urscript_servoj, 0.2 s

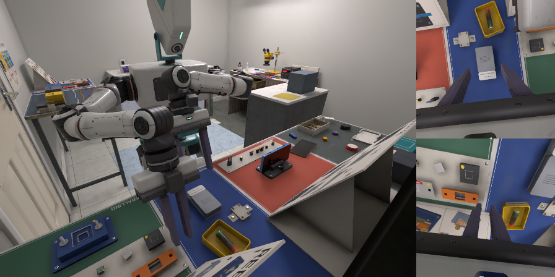R joints 86 28 -73 66 -109 87 -152, 662 -206 60, 32 2 -95, -14 99 -2, 21. L joints 94 -10 -76 67 -113 101 80, 528 -99 111, 36 4 -93, 13 -99 1, 72. Torso joints 270. Base. Camera 939 -284 457, -78 41 -48, 48 88 -1
servoj([1.5067, 0.4928, -1.2718, 1.1602, -1.9094, 1.5139, -2.6580]) # right
rq_move(214) # right
servoj([1.6399, -0.1678, -1.3221, 1.1717, -1.9705, 1.7571, 1.3926]) # left
rq_move(111) # left
set_torso([0.270])
set_base([0.000, 0.000, 0.0000])

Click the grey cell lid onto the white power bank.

servoj([1.5034, 0.4928, -1.2727, 1.1591, -1.9110, 1.5096, -2.6584]) # right
servoj([1.6954, -0.1663, -1.3439, 1.1643, -1.9052, 1.7533, 1.4002]) # left
set_torso([0.272])
